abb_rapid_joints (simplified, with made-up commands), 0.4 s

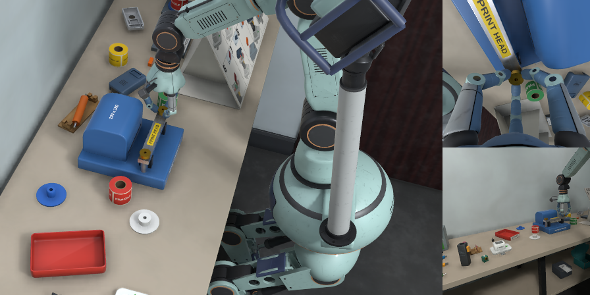R joints 1 1 118 0 50 54, 367 -7 106, 0 0 -100, 56 -83 0, 20, tips 0 -19 145, 15 9 145, -16 8 145. Torso joints 166. Camera 182 1252 1354, 1 -68 -73, -98 -16 13
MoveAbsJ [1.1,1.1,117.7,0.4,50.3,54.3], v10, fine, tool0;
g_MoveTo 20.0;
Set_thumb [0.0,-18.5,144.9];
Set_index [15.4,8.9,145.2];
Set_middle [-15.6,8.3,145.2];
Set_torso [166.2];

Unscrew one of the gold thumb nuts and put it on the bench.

MoveAbsJ [0.8,0.9,117.7,0.0,50.4,-0.4], v10, fine, tool0;
g_MoveTo 5.2;
Set_thumb [0.0,1.0,134.1];
Set_index [-8.7,-6.0,128.2];
Set_middle [9.4,-5.5,128.4];
